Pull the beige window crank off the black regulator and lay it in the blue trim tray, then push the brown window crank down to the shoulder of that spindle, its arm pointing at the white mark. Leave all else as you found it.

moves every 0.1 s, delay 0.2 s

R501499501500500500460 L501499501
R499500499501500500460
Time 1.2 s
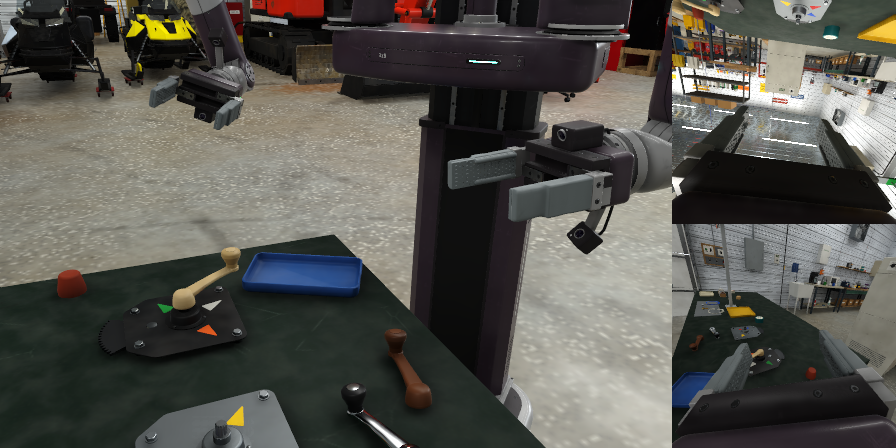C524 R445546462483507402406470514094e443474521 L535546373405507469530496405094e591474399

R497502496503501500460
R493505490507502501484
R488509484512503501500
R484513480515505501500
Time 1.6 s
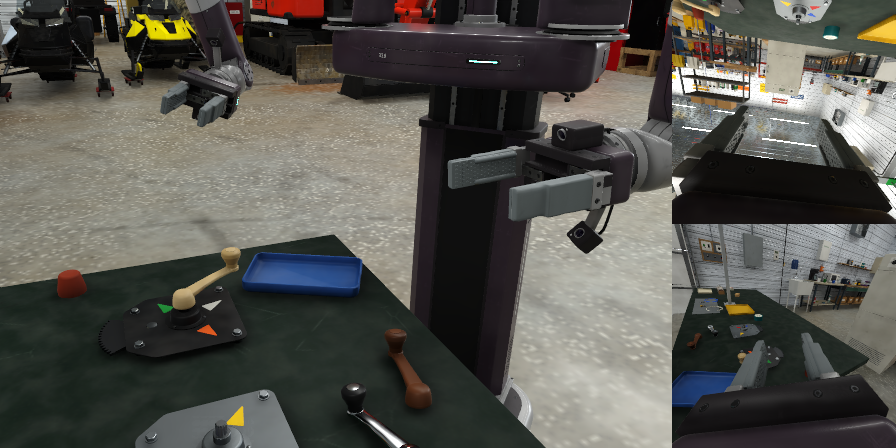C524 R443547460481513403406469514042e443472517 L535546373405507469530496405094e591474399

R481514478516507501500
R481515476517508500500
R481516475517510500500
R484517473515512499500
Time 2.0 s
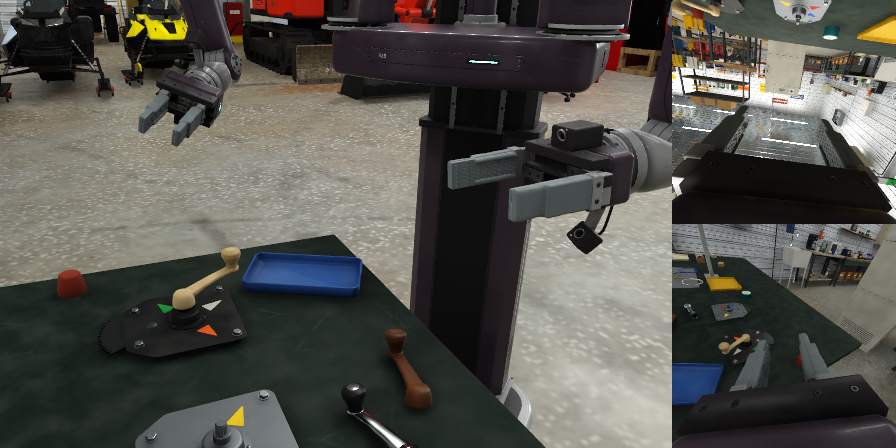C524 R434554450473535410407466515042e446465502 L534546373405507469530496405094e591474399

R488517471513514498500
R494518469512515496500
R502519467510517494500
R513518466507518492500
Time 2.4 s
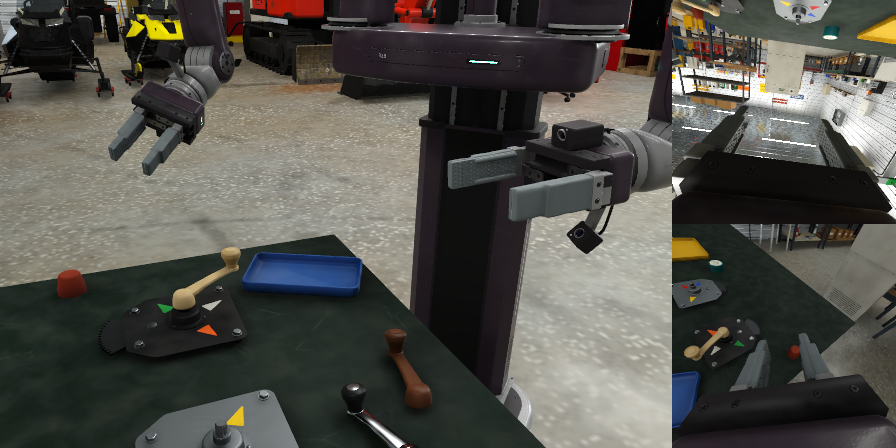C524 R428562437459553426410466525042e454463481 L535546373405507469530496405094e591474399

R524518466504518490500
R532517469501517488500
R538516473500515486500
R534512480499510488500
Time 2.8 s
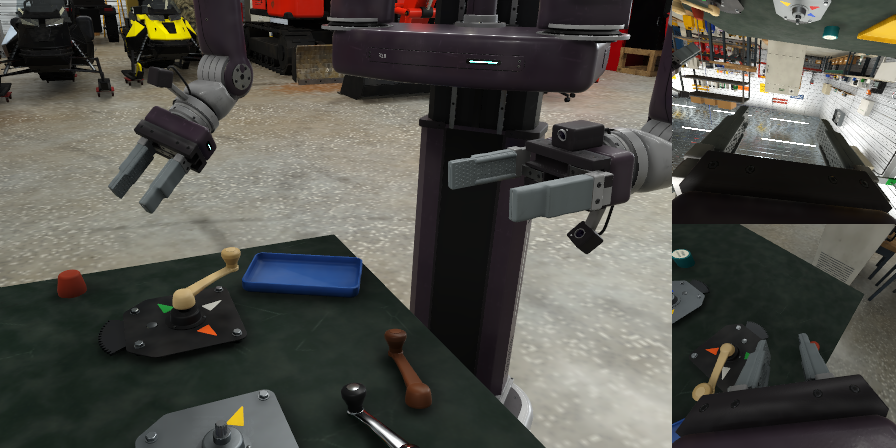C524 R437571422451564441415478547042e469465461 L535546372405507469530496405094e591474399

R524507488499506492500 L500499501
R516505492499504495500
R513505493499503496500
R514505494499502495500
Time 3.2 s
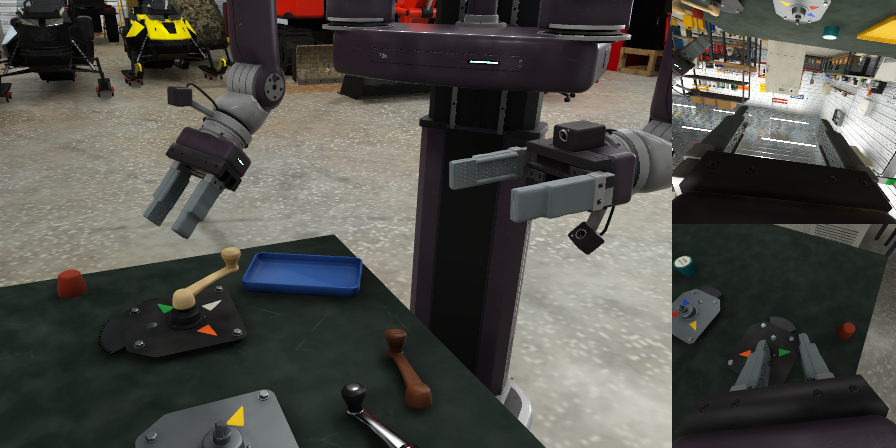C524 R448575414453569445419490557042e480466453 L535546372405507469530496405094e591474399

R515505495500502495500
R516508495499503495500
R516514493499503494500
R510514494
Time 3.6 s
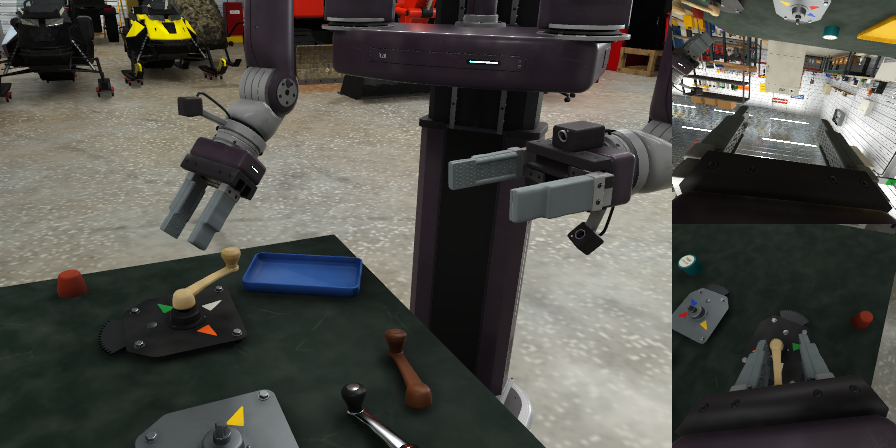C524 R454578411455572446421496561042e488470459 L535546372405507470530496405094e591474399

R503511497500500498500
R500506500
hold
R500499502
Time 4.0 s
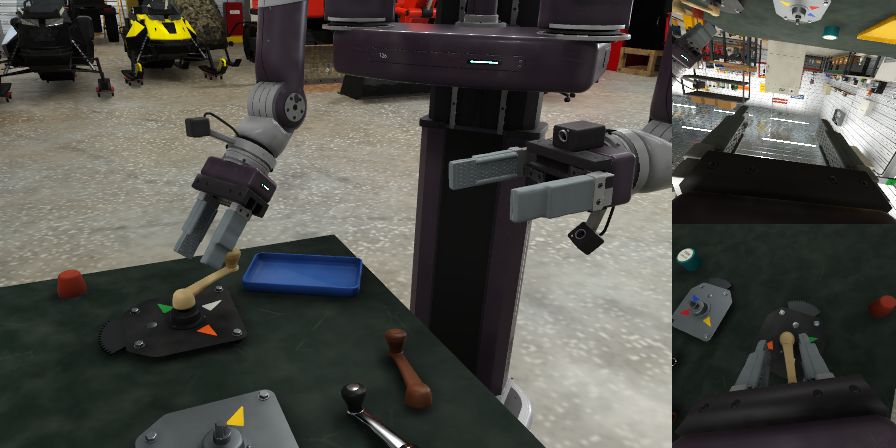C524 R457583408458573447422500562042e491476461 L535547372405507470530496405094e591474399

hold
hold
hold
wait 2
R500498502
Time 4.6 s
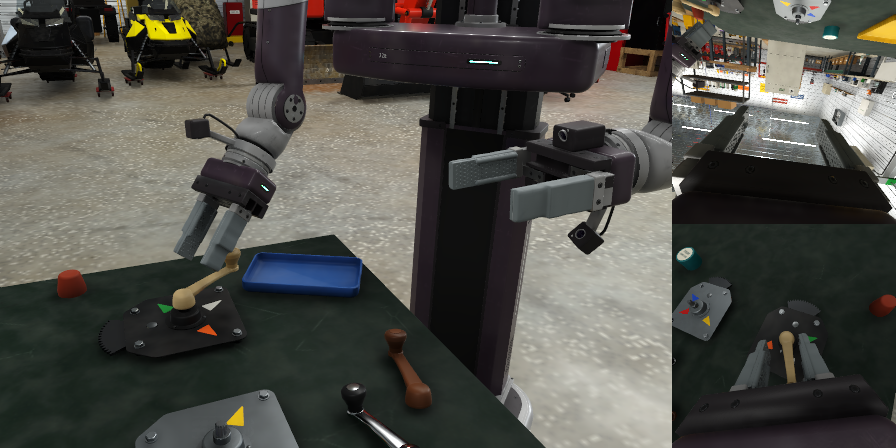C524 R457583409458573447421500562042e491476461 L535546372405507470530496405094e591474399

Re504504507
R500499501e503504507
hold
R500500501
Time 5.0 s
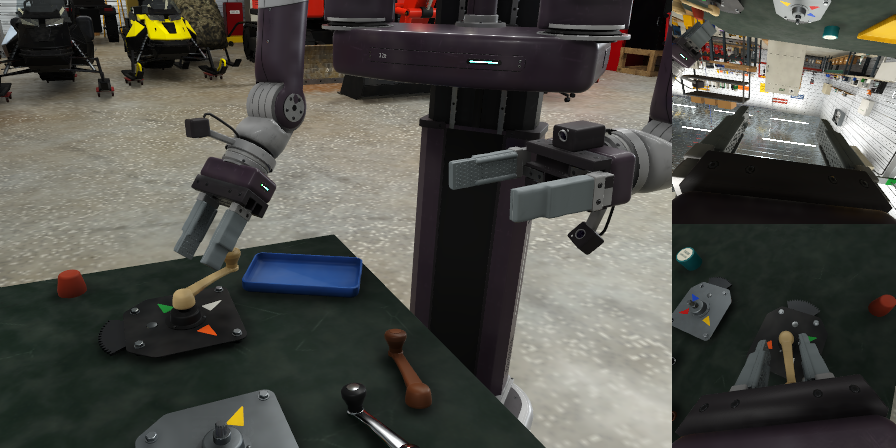C524 R457583409458573447421500562042e492476463 L535546372405507470530496405094e591474399

R499504501499501500500
R498509500
R498514499500501500500
R498516498500501500500
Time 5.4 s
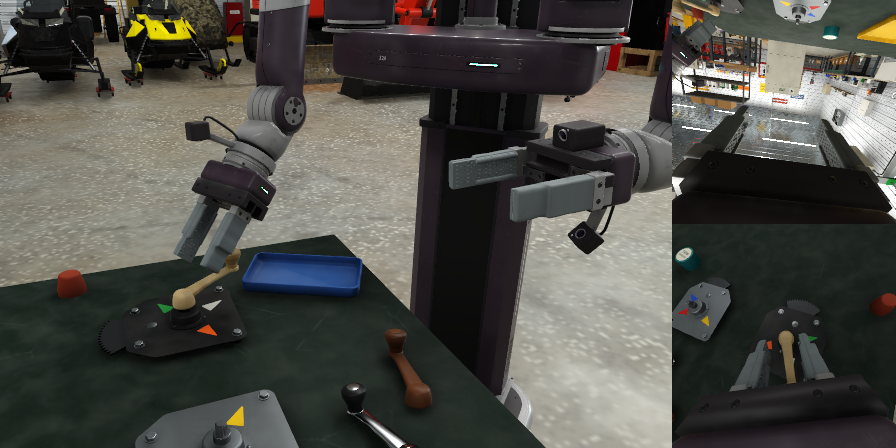C524 R456585409457573446422500562042e491479463 L535546372405507470530496405094e591474400

R498514498
R498511499
R499507500
R500503501
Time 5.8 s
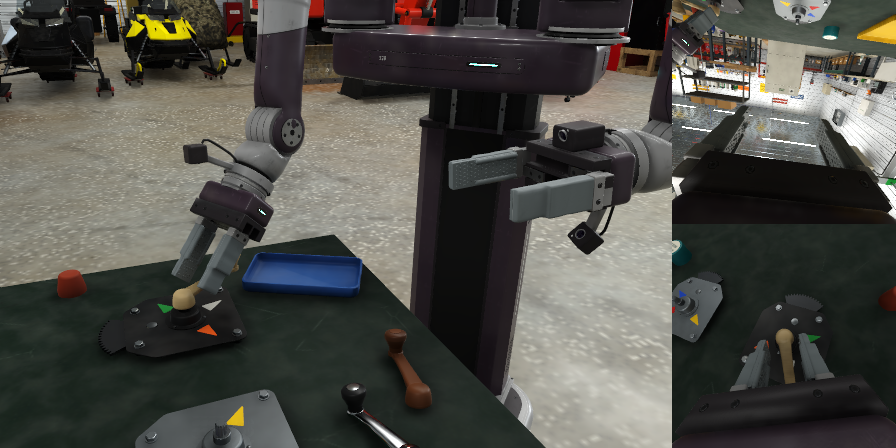C524 R455592407457573447423500563042e490485461 L535546372405507470530496405094e591474400

hold
R500499501
R500499501500500500460
R500500501500500500460
R500500501500500500460
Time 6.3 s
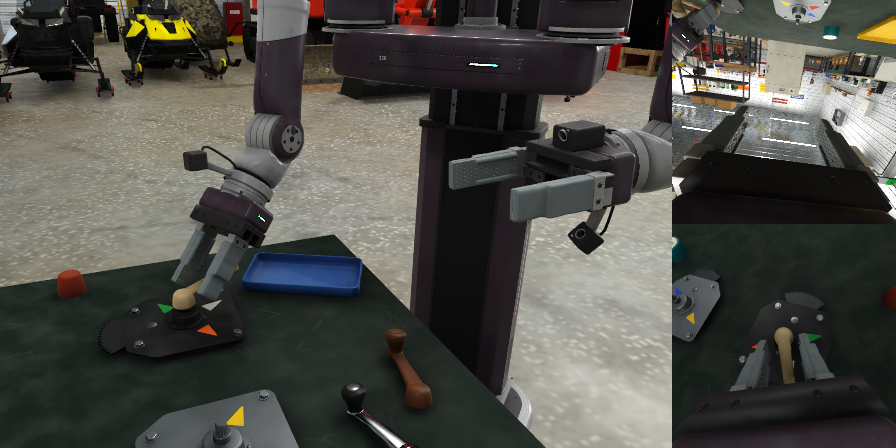C524 R455593407457573447422500563042e490486461 L535546372405507470530496405094e591474400

hold
R500499500
R500498500
R500496500
R500492501e502496505 Le500500499
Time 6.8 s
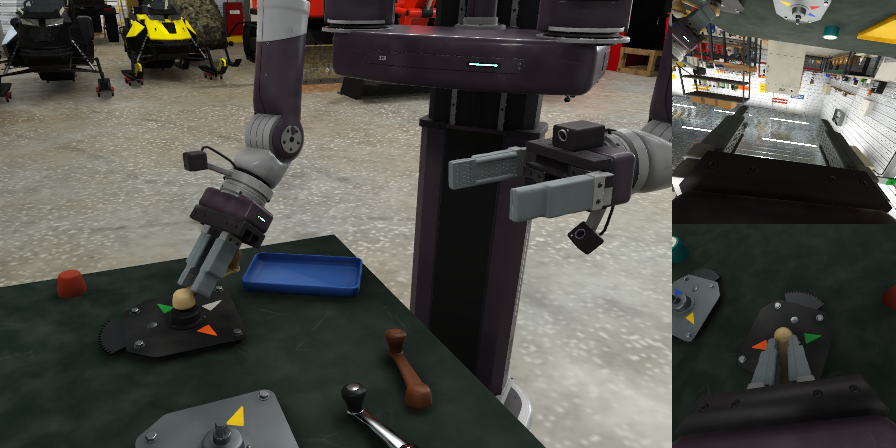C524 R455593407457573447423500563016e490486461 L535546372405507470530496405094e591474400

R500488501
R500485501
R500484501
R500486500
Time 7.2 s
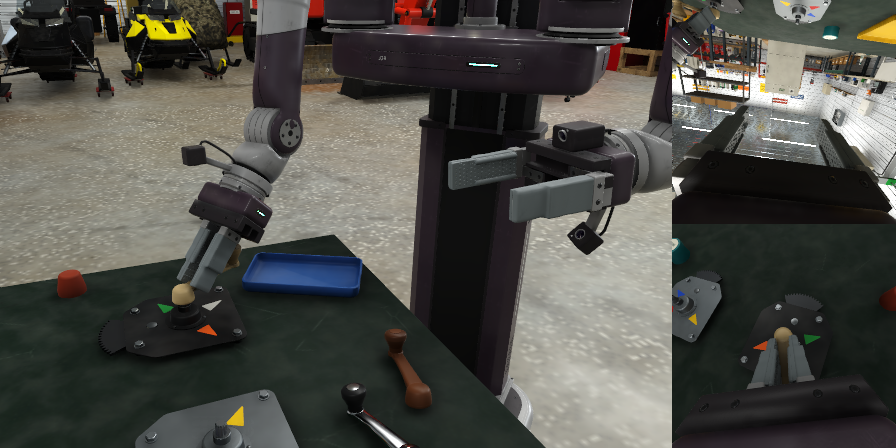C524 R455590407457573447422500563016e491483462 L535546372405507470530496405094e591474399

R500489500
R500493501
hold
hold
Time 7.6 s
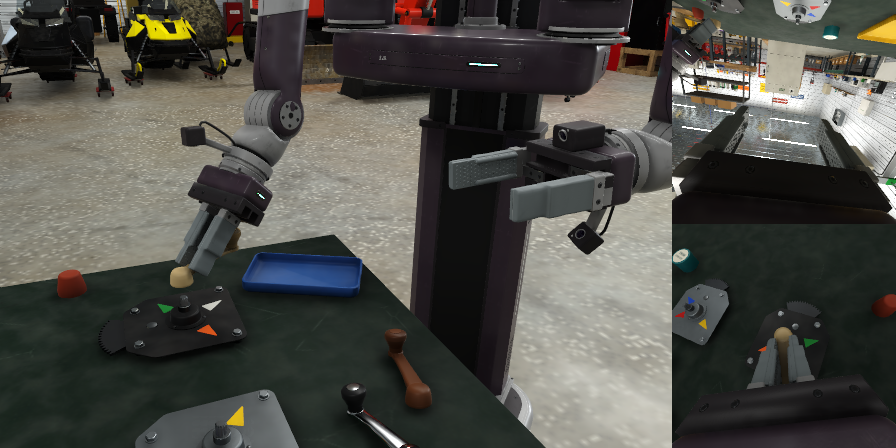C524 R455584407457573447422500563016e492478463 L535546372405507470530496405094e591474399

R500499500498502500500
R502498499497505500500
R505498497496509501500
R507498496494512502500
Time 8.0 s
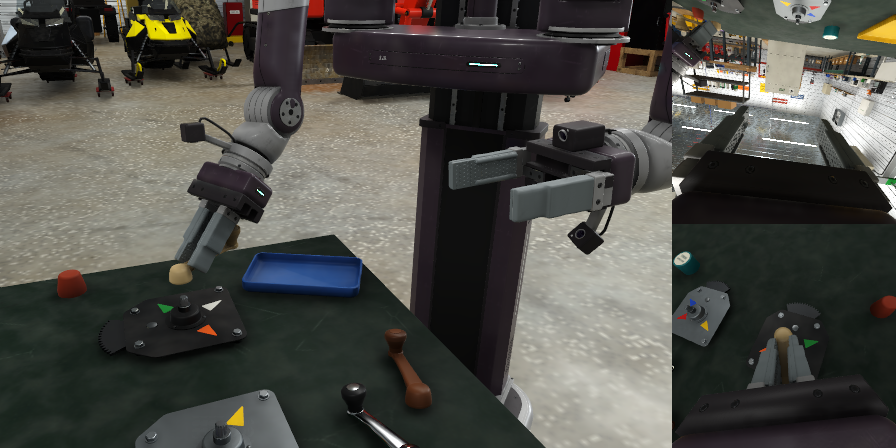C524 R455584407456572447424501565016e492479463 L535546372405507470530496405094e591474399

R509498498493515502500
R510499502494517502500
R511499506495518503500
R512500511495518503500
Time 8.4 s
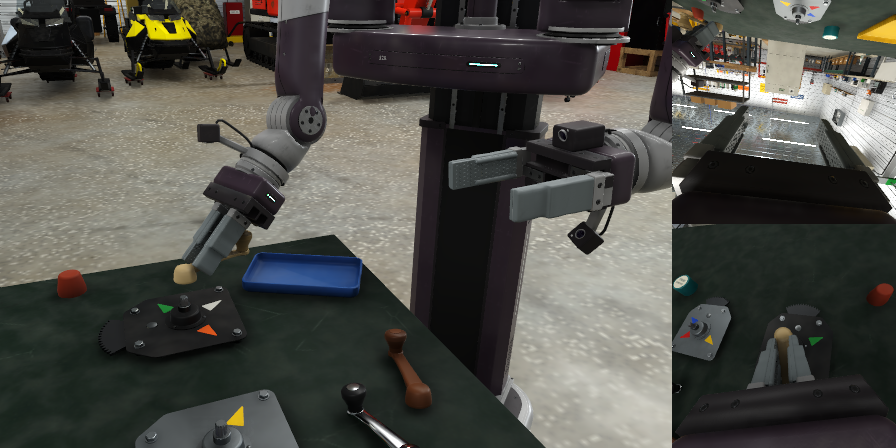C524 R459584406444567451438506579016e500481459 L535546372405507469530496405094e591474399

R513502516496518502500
R515503520498518502500
R517504525499519502500
R519505529500519502500
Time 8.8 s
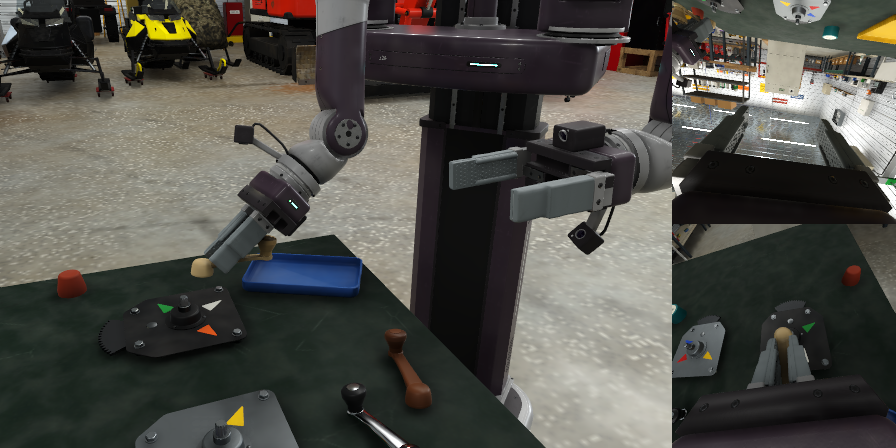C524 R464584411430561464462509592016e510484455 L535546372405507469530496405094e591474399

R522506532502519502500
R523507536503519501500
R523509536504517501500
R522512533504515500500
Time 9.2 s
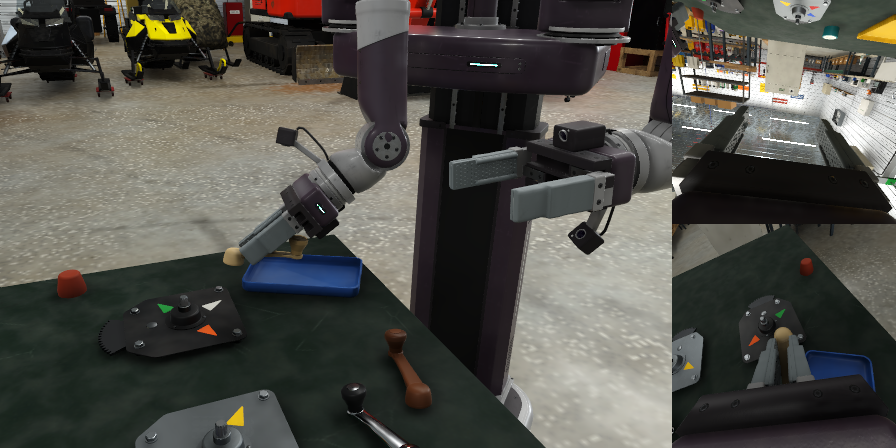C524 R474587423421559487489508599016e520488453 L535546372405507469530496405094e591474399

R516517524503511500500
R509522515502507500500
R504521508
R501517502
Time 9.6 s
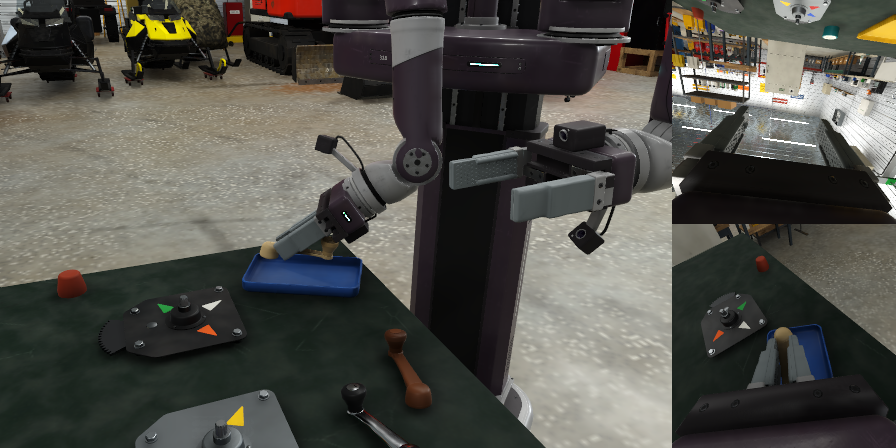C524 R483593435419558506509503600016e527495452 L535546372405507469530496405094e591474399

R500511501
R500505501
R500502501
hold
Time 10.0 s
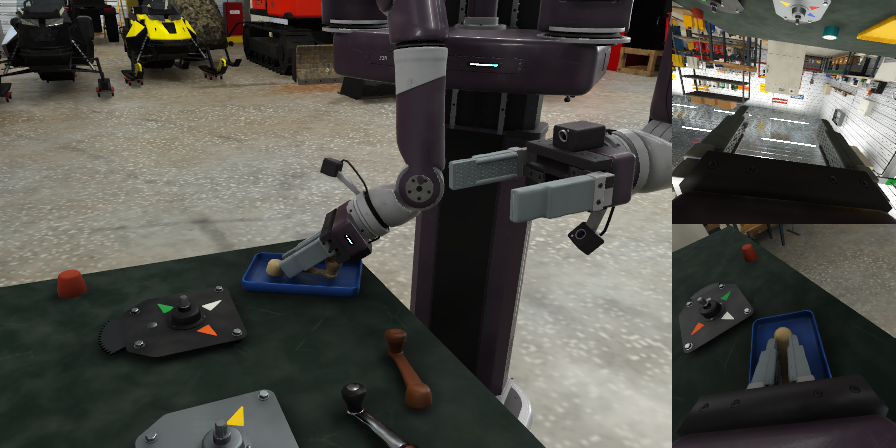C524 R483600436419559507510503599016e527500452 L535546372405507470530496405094e591474399

hold
R499500501500500499526 L497501503500501498460
R500499501 L494503506499503495460
R501495501 L489505510499506491469
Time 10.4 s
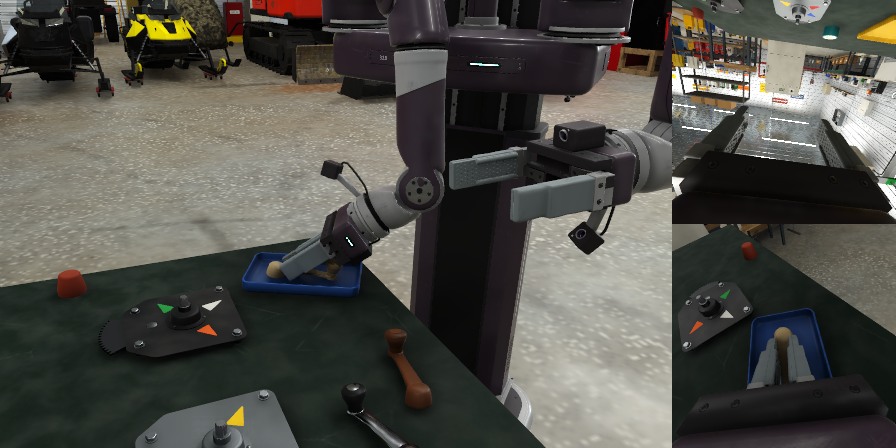C524 R483600436419559507510503599017e527500452 L535547372405507470530496405089e591474399

R502491501 L486508513499508487500
R502484503500501500500 L484510515498509484500
R500478506500503500540 L484511516497509483500
R492478514500507500540 L486512516497510483500
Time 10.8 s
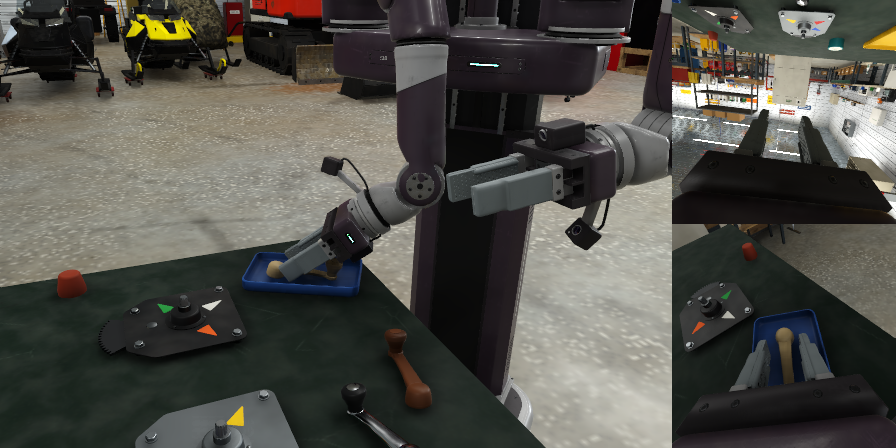C524 R484598436420559507510503599042e528496452 L530550377405522479519490402042e586468401

R483481523500511501522 L488512516496511482500
R474484532500515501500 L490511515495511482500
R467487538500517500500e470488508 L493512515495510482500
R465488542501519500500e466491513 L495512514495510481500
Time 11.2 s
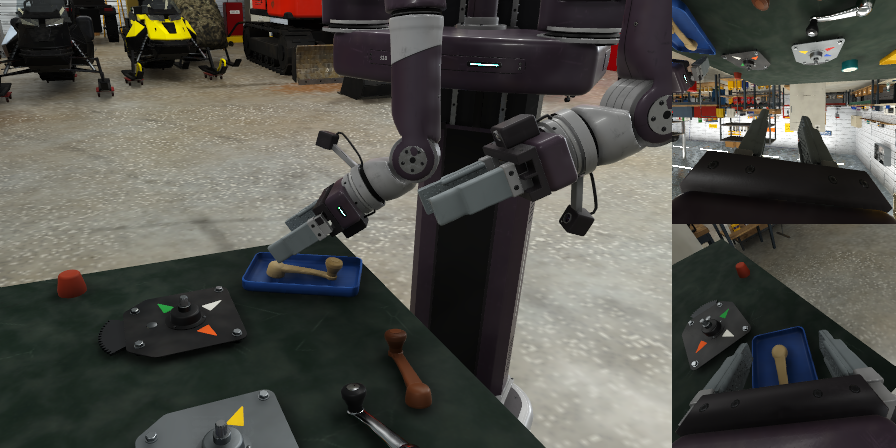C524 R480589443421559517522503597094e522488453 L524556383411545491500481402042e579462405

R465488542501519501500e465491511 L497511512494511482500e490491505
R465488541500519501500 L500512510493511482500
R466488541500519501500 L501512509492510481500
R466488541500519500500 L502511508491511482500
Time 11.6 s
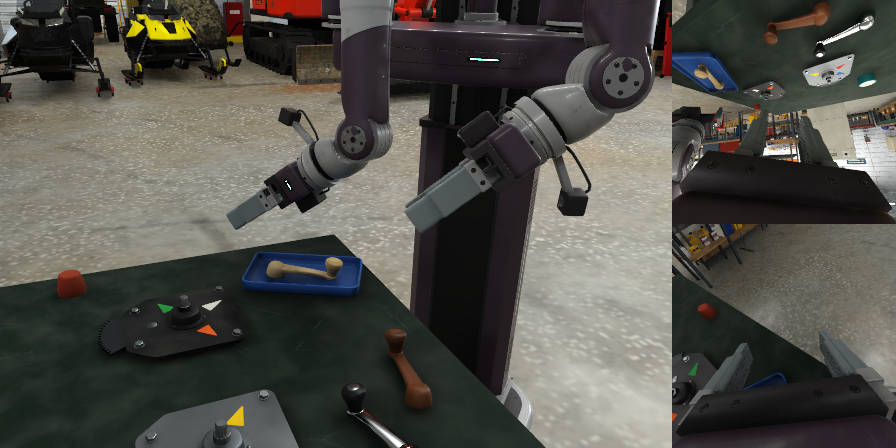C524 R464584461429559538549502587094e506482458 L522562389426567500478475406042e572456409

R466488540500519500500 L504511506491511482500
R467488541501519501500 L505511503490510482500
R467487540501519501500 L505511501490510482500
R467487539501519501500 L506510500489511483500
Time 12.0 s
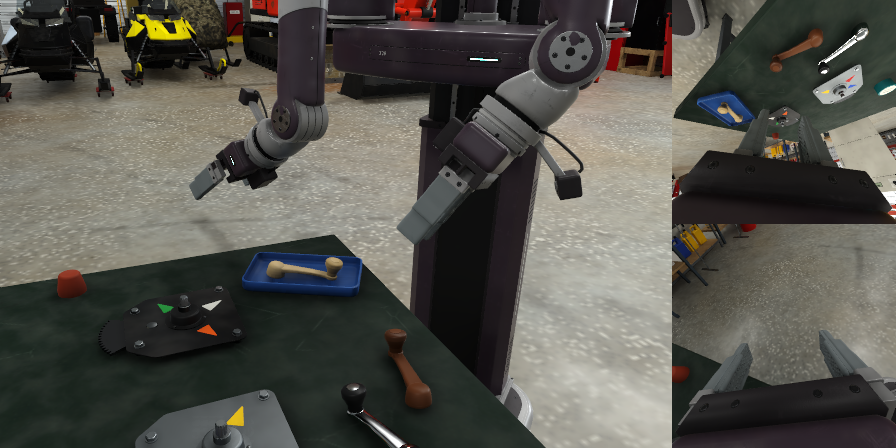C524 R450579479443560557572502570094e489478464 L524567391447585500455471415042e565453413

R468488538501518501500 L506510498488511483500
R470489537501517501500 L506510496488510483500
R473489532501516501500 L506510494488510483500
R481492523500511501500 L505510493487510484500
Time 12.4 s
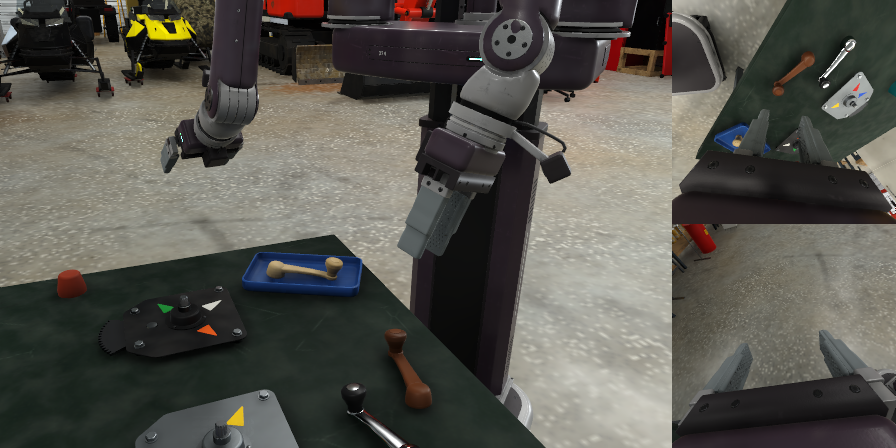C524 R436574496461559571588502547094e473475474 L526573390469595491434472430042e558453417

R489495514500506501500 L504509491486509485500
R495496507501503501500 L503509491485509485500
L502509490485509485500
R501499500500500500500 L500508490485508486500
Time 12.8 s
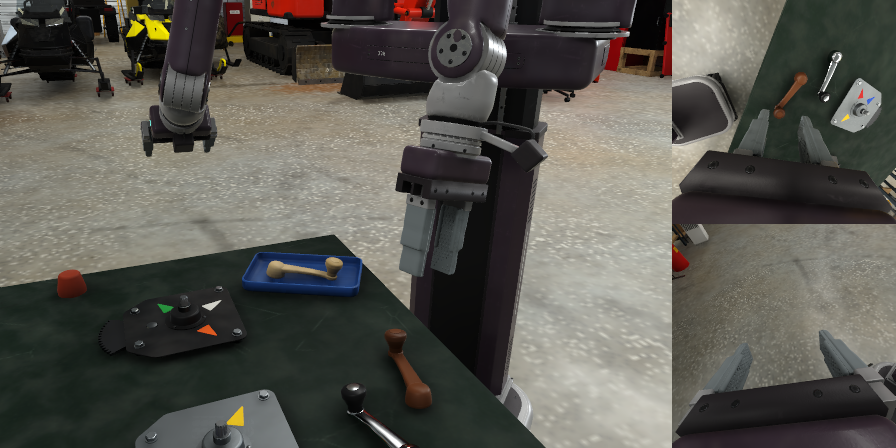C524 R428571505472559576594502533094e467474478 L528577386490596474419477447042e551458422

L498508490485508487500
L497508491484508487500
L496507491484507487500
L494507492483507488500
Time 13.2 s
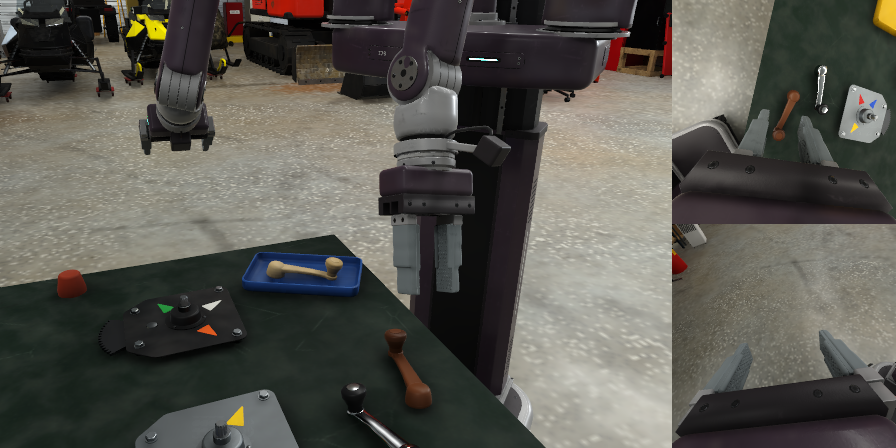C524 R428571505472559576594502533094e467474478 L527581381504588453408485463042e544467427

L493507494483507489500
L493508496484506490500
L493509496485505491500
L494513496488504493500
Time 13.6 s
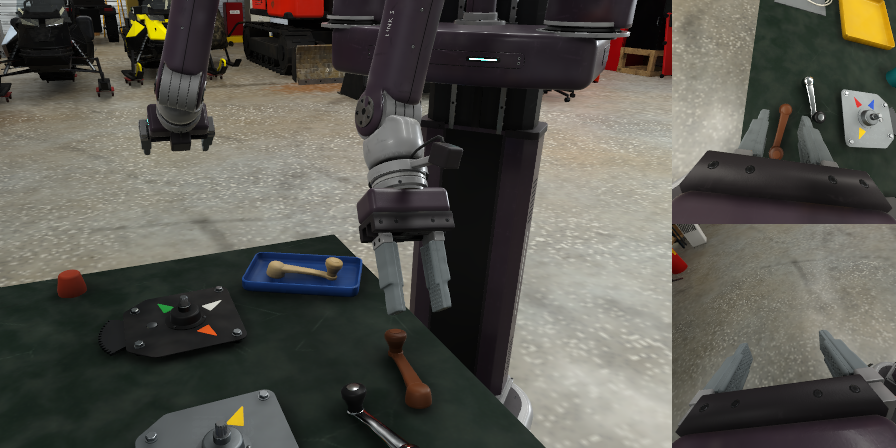C524 R428571505472559576594502533094e467474478 L524584377513572431403494476042e536480432

L497516496492503496500
L500514496495502498500
L501510497
L502506499
